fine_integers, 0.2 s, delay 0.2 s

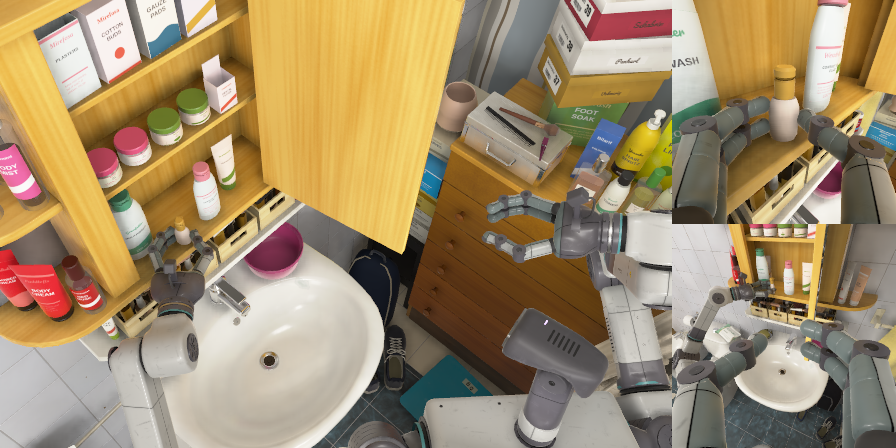R 348 90 1448, 33 89 -31, 94 -35 0, 30, tips 0 -24 145, 12 23 147, -12 23 147. L 474 608 1253, 100 2 -7, 2 -100 -3, 23, tips 0 20 145, 12 -20 146, -12 -20 146. Camera -181 400 2213, 57 -7 -82, -6 -100 4
34801,8990,144811,-17274,-12039,-12579,2989,0,-2396,14522,1152,2283,14667,-1151,2323,14674,47359,60804,125266,-22682,90,-21189,2308,0,2013,14527,1152,-2025,14594,-1151,-1984,14635

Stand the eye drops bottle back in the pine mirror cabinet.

34849,9053,144804,-17277,-12040,-12576,3027,0,-2426,14530,1152,2317,14676,-1152,2317,14676,47426,60873,125066,-22731,84,-21145,2723,0,2307,14572,1151,-2294,14622,-1151,-2243,14673
